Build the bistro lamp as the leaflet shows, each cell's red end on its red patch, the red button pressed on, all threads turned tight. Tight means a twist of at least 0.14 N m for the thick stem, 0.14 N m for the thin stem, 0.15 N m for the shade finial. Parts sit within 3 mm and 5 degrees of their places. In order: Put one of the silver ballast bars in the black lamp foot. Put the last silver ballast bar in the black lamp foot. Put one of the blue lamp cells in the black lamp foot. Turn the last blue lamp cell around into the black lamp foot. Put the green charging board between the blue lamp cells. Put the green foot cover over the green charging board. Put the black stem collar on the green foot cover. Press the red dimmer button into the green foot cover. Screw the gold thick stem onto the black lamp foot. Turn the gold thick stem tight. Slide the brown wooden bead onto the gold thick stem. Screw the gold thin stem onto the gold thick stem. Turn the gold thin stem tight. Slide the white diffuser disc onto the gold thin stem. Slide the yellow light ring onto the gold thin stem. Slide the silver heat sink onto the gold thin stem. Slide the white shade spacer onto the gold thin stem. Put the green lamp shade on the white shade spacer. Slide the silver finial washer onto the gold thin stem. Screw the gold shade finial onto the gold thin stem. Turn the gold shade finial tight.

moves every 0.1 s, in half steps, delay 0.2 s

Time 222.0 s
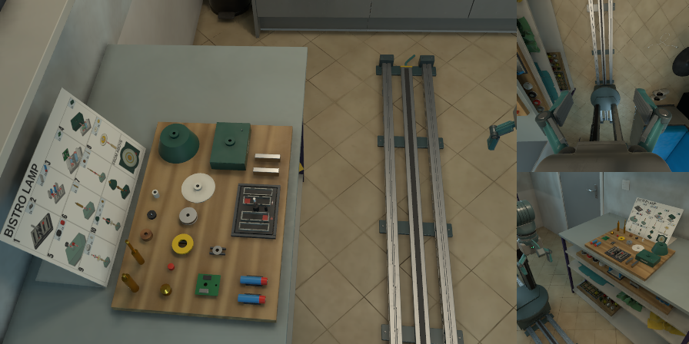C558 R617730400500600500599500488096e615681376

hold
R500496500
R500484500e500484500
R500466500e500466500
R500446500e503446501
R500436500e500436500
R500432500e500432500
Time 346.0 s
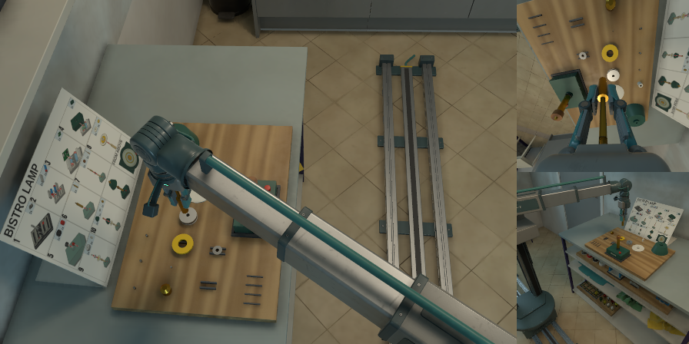C558 R439745388499600500402499520016e457691371

R643466564502416499500
R633482559499424498500
R616498552499436498500
R580516535500456500500
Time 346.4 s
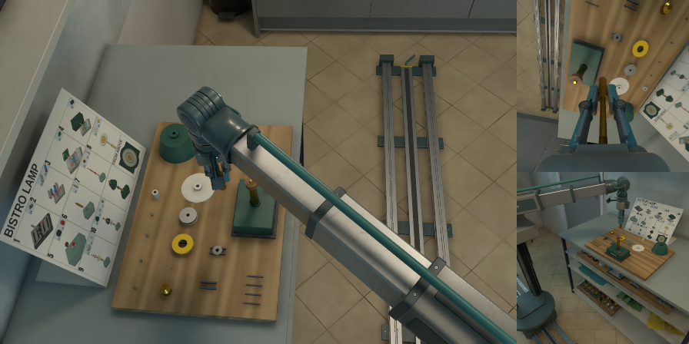C558 R462738398499600500404500473016e477685379

R545530520
R517528508
R505520504
hold
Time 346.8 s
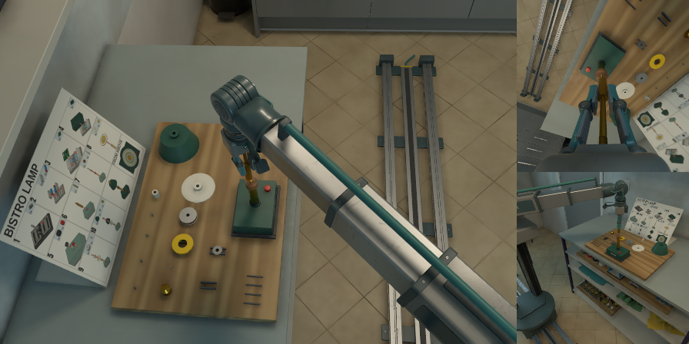C558 R475741403499600500413499451016e491686385

hold
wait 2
R502502499
R502504499
R502508499
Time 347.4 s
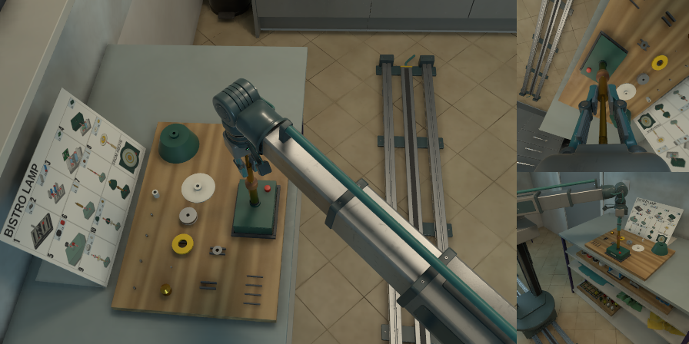C558 R475742404500600500413500451016e492688385

R499510498
R499510498
hold
hold
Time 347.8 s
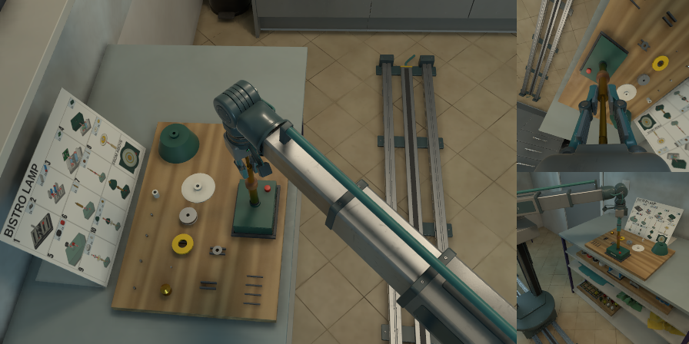C558 R475744403499600500413499451016e492689385

R500504500499546498500
R500504500499592498500
R500504500500630500500
R500504500500646500500
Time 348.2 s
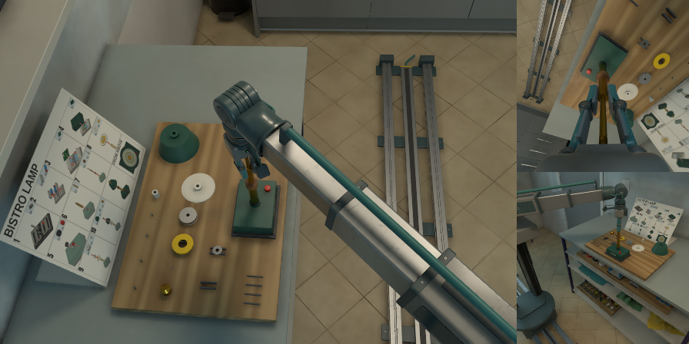C558 R475744403500600500408500460016e492690385

R500504500500652500500
R500504500499654498500
R500504500500654500500
R500504500500654500500
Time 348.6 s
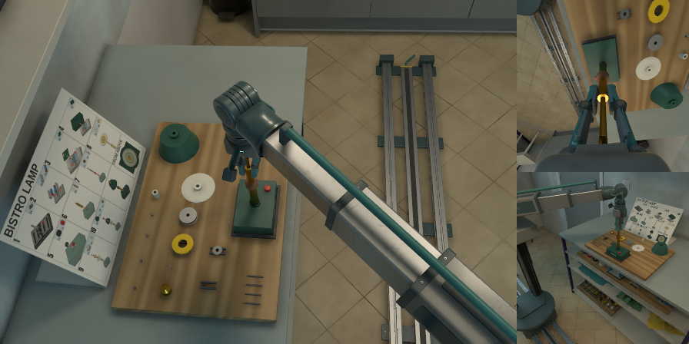C558 R475744403500600500406500535016e492690385

R500504500500654500500
R500504500500654500500
R500504500500654500500
R500504500500654500500
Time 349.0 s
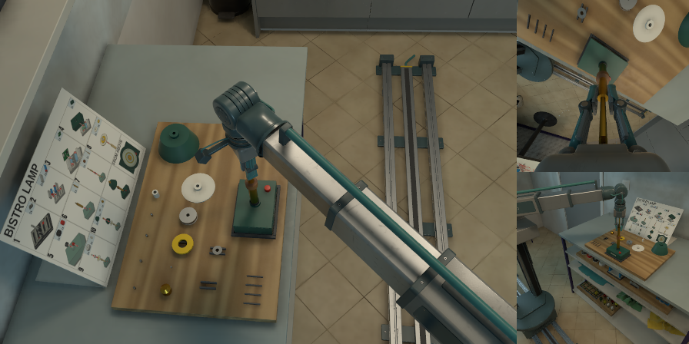C558 R475744403500600500463500593016e491690385

R500504500500654500500
R500504500500654500500
R500504500498654501500
R500504500498654501500
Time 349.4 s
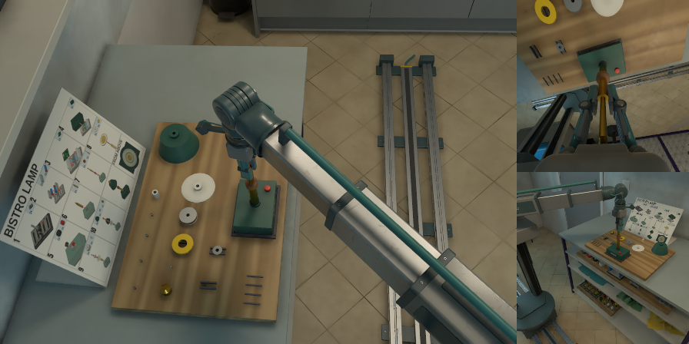C558 R475744403500600500544500590016e491690385

R500504500500654500500
R500504500500654500500
R500504500500654500500
R500504500500654500500
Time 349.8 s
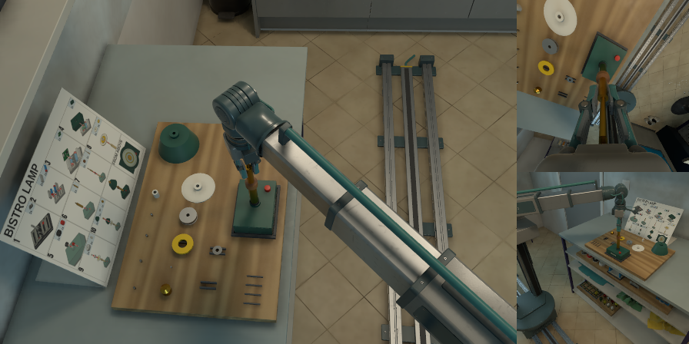C558 R475744403500600500596500528016e491690385

R500504500500654500500
R500504500500654500500
R500504500500654500500
R500504500500654500500
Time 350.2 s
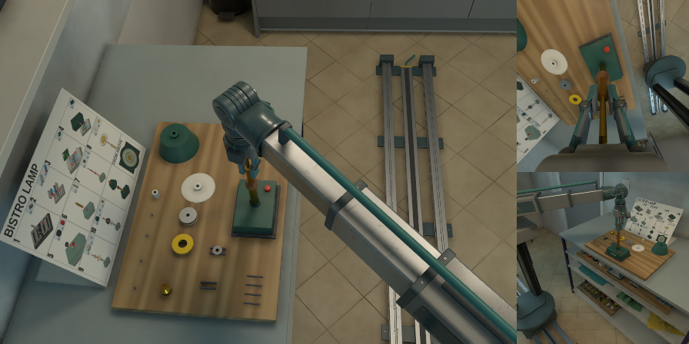C558 R475744403500600500586500448016e491690385

R500504500500654500500
R500504500500654500500
R500504500500654500500
R500504500500648500510
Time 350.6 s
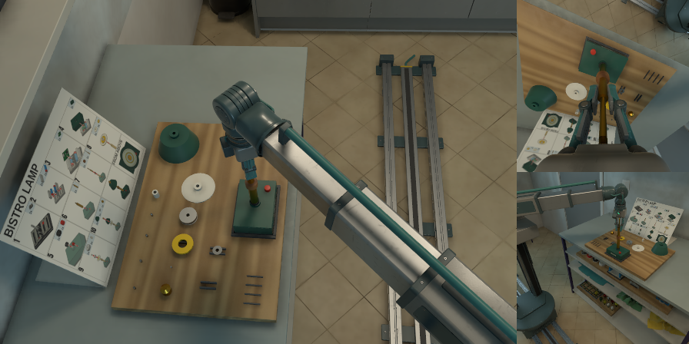C558 R475744403500600500520500402016e491690385

R500504500500612500509
R500504500500572500500
hold
hold
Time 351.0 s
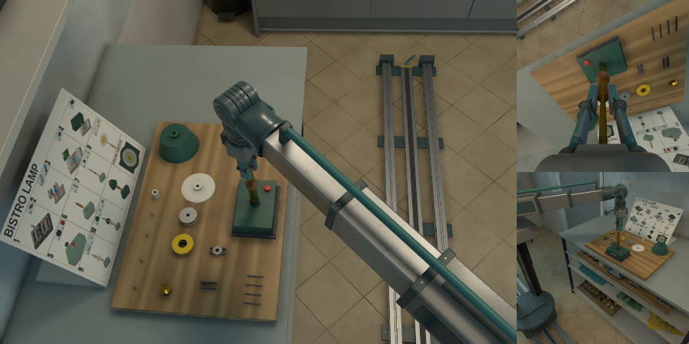C558 R475744403500600500449500414019e491690385

hold
hold
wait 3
R500500500500454500500
R500500500500408500500
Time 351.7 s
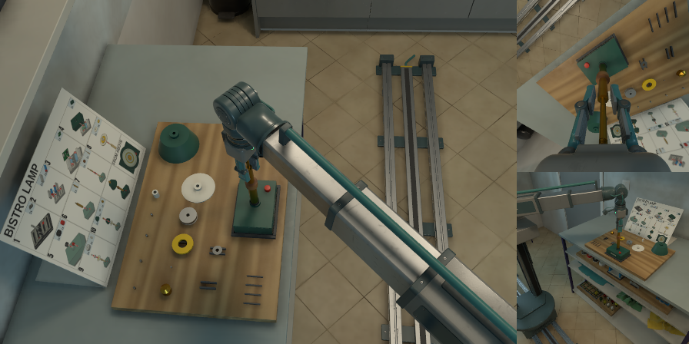C558 R475745403500600500441500419025e492690385

R500500500500370500500
R500500500500356500500
R500500500500350500500
R500500500500348500500
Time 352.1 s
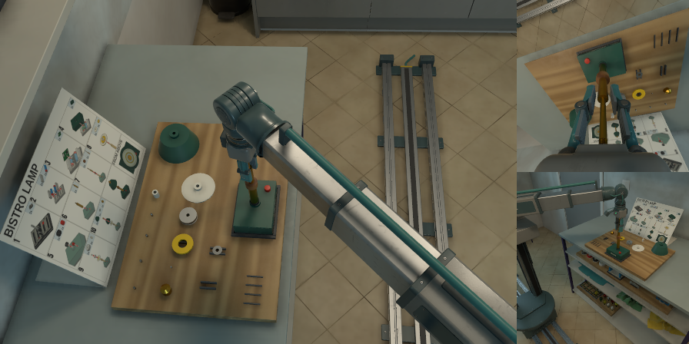C558 R475745403500600500474500403025e491690385

R500500500500348500500
R500500500500348500500
R500500500500348500500
R500500500500346500500
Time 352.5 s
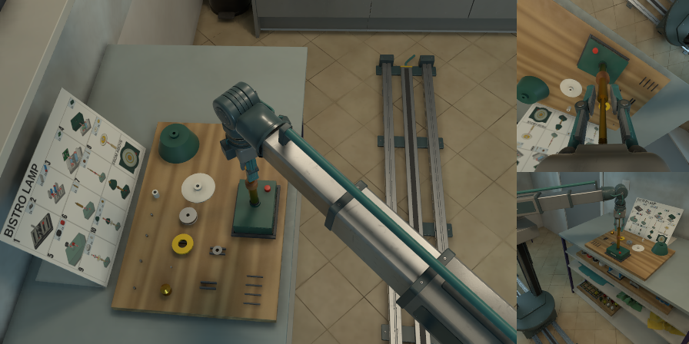C558 R475745403500600500553500415025e491690385

R500500500500346500500
R500500500500348500500
R500500500500348500500
R500500500500348500500
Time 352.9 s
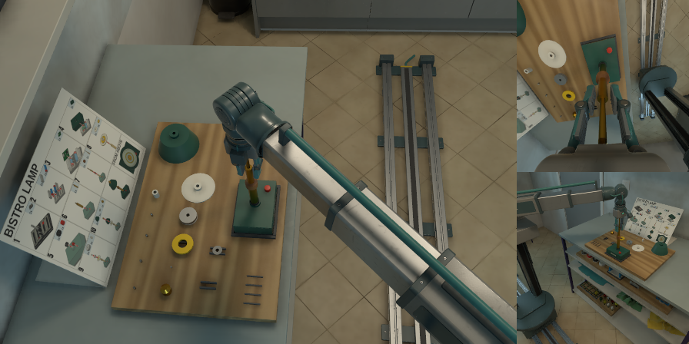C558 R475745403500600500598500482025e491690385

R500500500500348500500
R500500500500348500500
R500500500500348500500
R500500500500346500500
